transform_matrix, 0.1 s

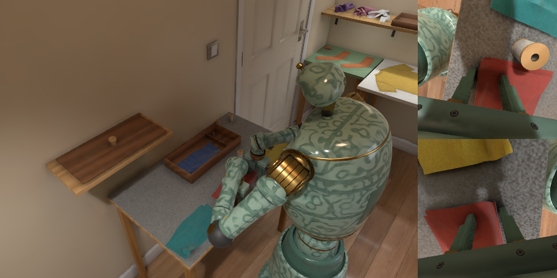R 364 -31 13, 3 -1 -100, -100 -8 -3, 40. L 340 159 15, 2 0 -100, 99 11 2, 40. Base. Camera -202 892 1106, 53 -57 -63, -75 -67 -3
right matrix: 0.084 -0.996 0.032 0.364 -0.996 -0.084 -0.005 -0.031 0.008 -0.032 -0.999 0.013; gripper: 0.040
left matrix: -0.110 0.994 0.022 0.340 0.994 0.110 0.001 0.159 -0.001 0.022 -1.000 0.015; gripper: 0.040
base: 0.000 0.000 0.000

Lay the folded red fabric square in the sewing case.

right matrix: 0.084 -0.996 0.033 0.364 -0.996 -0.084 -0.005 -0.031 0.008 -0.033 -0.999 0.012
left matrix: -0.110 0.994 0.022 0.339 0.994 0.110 0.001 0.159 -0.002 0.022 -1.000 0.013
